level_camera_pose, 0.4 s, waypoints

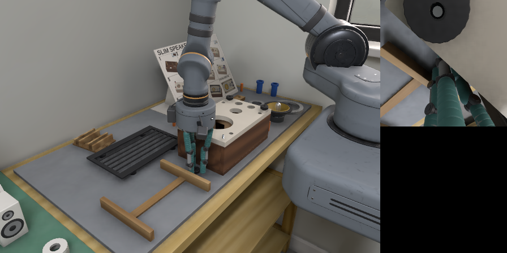R 15 497 696, 1 100 -1, 63 0 78, 24. Base. Camera 524, 0 47 89, 100 0 0
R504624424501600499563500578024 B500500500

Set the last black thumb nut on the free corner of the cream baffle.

R504622424501600499563500578019
